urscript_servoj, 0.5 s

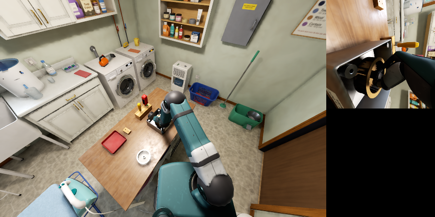R joints -26 66 103 -35 -55, 588 242 73, 53 -29 -80, 39 92 -8, 13, tips 15 27 124, 16 65 125, 7 45 62. Torso joints 869. Base. Camera 16 178 955, 63 4 -78, 6 -100 0
servoj([-0.4618, 1.1473, 1.7945, -0.6165, -0.9525])
rq_move(221)
set_thumb([0.015, 0.027, 0.124])
set_index([0.016, 0.065, 0.125])
set_middle([0.007, 0.045, 0.062])
set_torso([0.869])
set_base([0.000, 0.000, 0.0000])

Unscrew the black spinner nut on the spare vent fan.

servoj([-0.4694, 1.1733, 1.8313, -0.7628, -1.0926])
rq_move(255)
set_thumb([0.015, 0.038, 0.121])
set_index([0.017, 0.055, 0.122])
set_base([0.000, 0.000, -0.0004])
